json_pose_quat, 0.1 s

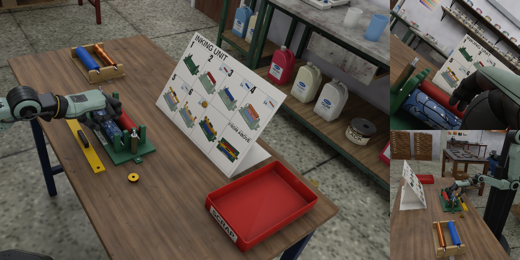R 403 -322 68, 32 -33 -89, 61 -65 45, 47, tips 19 23 149, 31 89 150, 8 89 150, -14 48 80. Camera -377 -648 776, 75 4 -66, 16 -98 12
{"arm": {"position": [0.403, -0.322, 0.068], "rotation": [0.216, 0.903, 0.361, 0.089], "gripper": 0.047, "thumb": [0.019, 0.023, 0.149], "index": [0.031, 0.089, 0.150], "middle": [0.008, 0.089, 0.150], "ring": [-0.014, 0.048, 0.080]}}

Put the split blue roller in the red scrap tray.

{"arm": {"position": [0.406, -0.325, 0.053], "rotation": [0.217, 0.903, 0.361, 0.089], "thumb": [0.019, 0.022, 0.149]}}
